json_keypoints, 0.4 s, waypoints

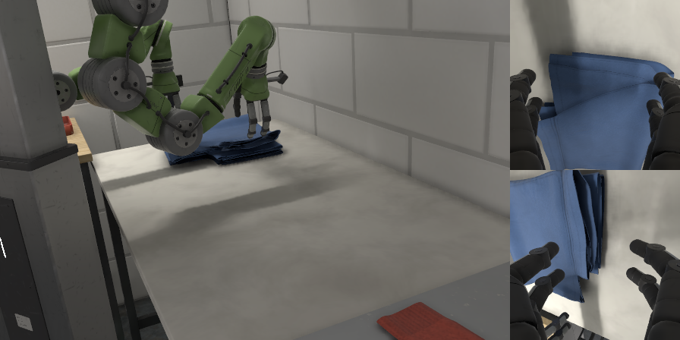R 438 -225 119, 26 32 -91, -59 -69 -41, 79, tips 18 -48 147, 18 47 147, -18 47 147, -18 -47 147. L 404 13 110, 0 0 -100, 65 76 0, 126, tips 19 74 147, 18 -74 147, -18 -74 147, -18 74 147. Base. Camera -718 -906 452, 81 48 -33, 48 -87 -9
{"right": {"points": [406.7, -263.3, 228.3, 467.6, -191.0, 139.4, 409.4, -259.4, 98.6], "thumb": [18.2, -47.6, 146.6], "index": [18.4, 47.0, 147.1], "middle": [-18.4, 46.8, 146.7], "ring": [-18.4, -46.5, 146.8]}, "left": {"points": [403.7, 12.8, 229.8, 451.0, 68.3, 109.8, 356.1, -42.8, 109.9], "thumb": [18.6, 73.7, 146.7], "index": [18.4, -74.2, 146.6], "middle": [-18.4, -73.8, 146.7], "ring": [-18.4, 74.2, 146.9]}, "base": [0.0, 0.0, 0.000]}

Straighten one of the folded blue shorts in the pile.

{"right": {"points": [407.8, -280.4, 234.3, 482.0, -192.9, 153.1, 394.7, -294.7, 95.1], "thumb": [18.2, -72.3, 147.2], "index": [18.4, 73.6, 146.3], "middle": [-18.4, 73.9, 147.0], "ring": [-18.4, -73.6, 147.0]}, "left": {"points": [403.8, 12.7, 229.8, 451.1, 68.3, 109.8, 356.2, -42.8, 109.8], "thumb": [18.6, 74.1, 146.6], "index": [18.4, -73.7, 146.7], "middle": [-18.4, -73.7, 146.8], "ring": [-18.4, 74.1, 147.0]}}
